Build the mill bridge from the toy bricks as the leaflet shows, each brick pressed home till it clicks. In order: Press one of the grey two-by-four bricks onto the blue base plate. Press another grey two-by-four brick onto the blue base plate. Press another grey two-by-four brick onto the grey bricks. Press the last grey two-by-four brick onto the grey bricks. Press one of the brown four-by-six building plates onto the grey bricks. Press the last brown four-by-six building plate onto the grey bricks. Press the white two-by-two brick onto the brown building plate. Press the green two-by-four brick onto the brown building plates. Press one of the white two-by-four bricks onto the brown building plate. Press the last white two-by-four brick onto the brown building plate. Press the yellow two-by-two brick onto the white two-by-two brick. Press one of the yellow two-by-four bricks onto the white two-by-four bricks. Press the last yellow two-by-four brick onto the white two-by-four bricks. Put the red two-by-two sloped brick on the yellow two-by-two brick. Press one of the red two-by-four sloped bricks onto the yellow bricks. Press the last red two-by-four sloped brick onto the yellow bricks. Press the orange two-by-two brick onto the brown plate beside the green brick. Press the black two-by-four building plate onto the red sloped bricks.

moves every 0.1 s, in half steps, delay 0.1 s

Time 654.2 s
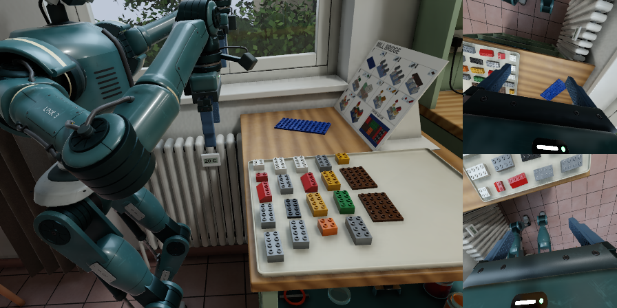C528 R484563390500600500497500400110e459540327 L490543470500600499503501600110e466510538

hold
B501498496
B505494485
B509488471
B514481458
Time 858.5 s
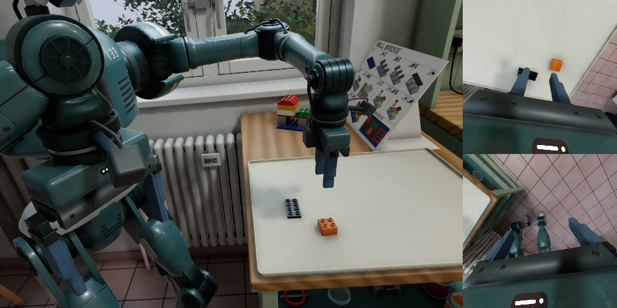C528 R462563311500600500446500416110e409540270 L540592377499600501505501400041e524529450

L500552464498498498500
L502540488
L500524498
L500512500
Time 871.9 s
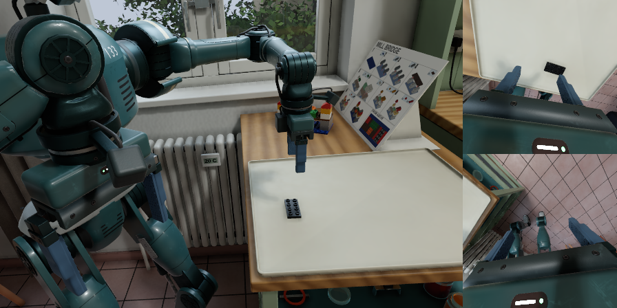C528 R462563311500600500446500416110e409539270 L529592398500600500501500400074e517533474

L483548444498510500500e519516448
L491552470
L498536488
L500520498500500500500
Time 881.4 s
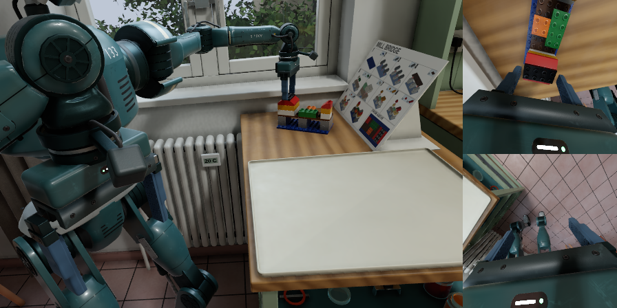C528 R462563311500600500446500416110e409539270 L546586517500600500452500412072e470530515

L484418487e487504504
L466422474e474504508
Re500500500 L450438461e460494510
L453462464e460484508
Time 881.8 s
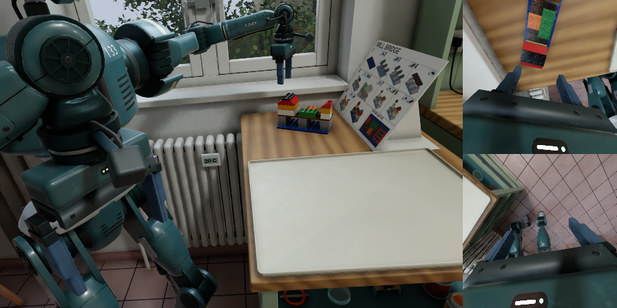C528 R462563311500600500446500416110e408539270 L540570512501600500453501412072e467530516

L466484474e469478505
L482496485
hold
hold
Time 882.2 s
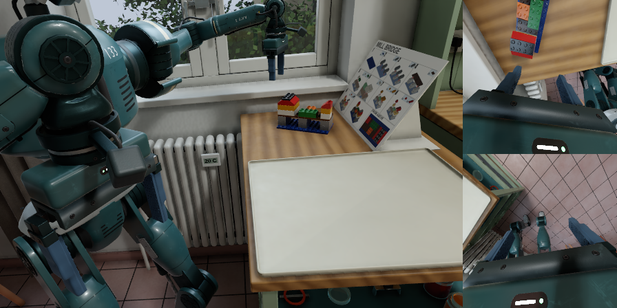C528 R462563311500600500446500416110e408539270 L534566508500600501452501412072e461527517

hold
hold
hold
hold
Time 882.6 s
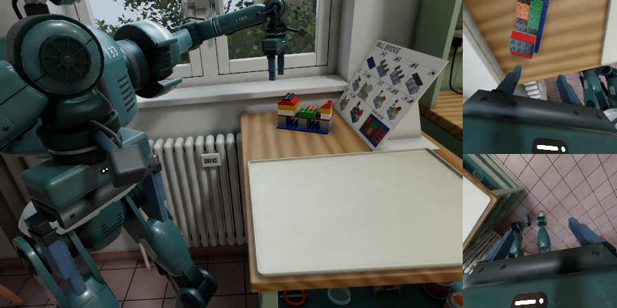C528 R462563311500600500446500416110e408539270 L534566508500600500453500412072e461527517

hold
hold
hold
hold
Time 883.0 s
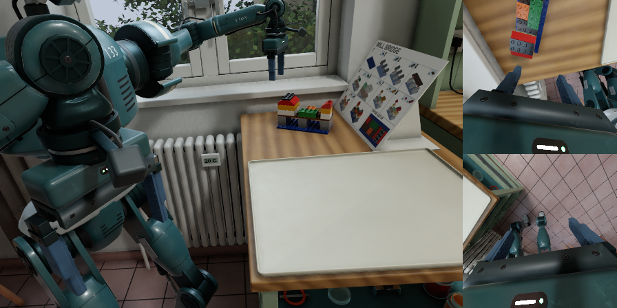C528 R462563311500600500446500416110e408539270 L534566508500600500453500412072e461527517

done
